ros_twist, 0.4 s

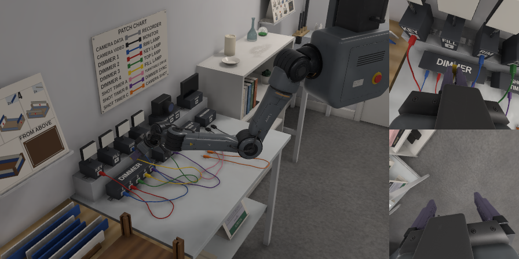R 449 -490 176, 0 0 -100, 0 -100 0, 94. L 364 753 154, 52 38 -77, 59 -81 0, 11. Base. Camera -1008 1194 1126, 76 -40 -51, -47 -88 0

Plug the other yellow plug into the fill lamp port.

right_twist: {linear: {x: 0.000, y: 0.000, z: 0.000}, angular: {x: 0.00, y: 0.00, z: 0.00}}
right_gripper: {position: 0.094}
left_twist: {linear: {x: 0.026, y: 0.080, z: -0.044}, angular: {x: 0.00, y: -0.01, z: -0.22}}
left_gripper: {position: 0.000}
cmd_vel: {linear: {x: 0.000, y: 0.000}, angular: {z: 0.000}}
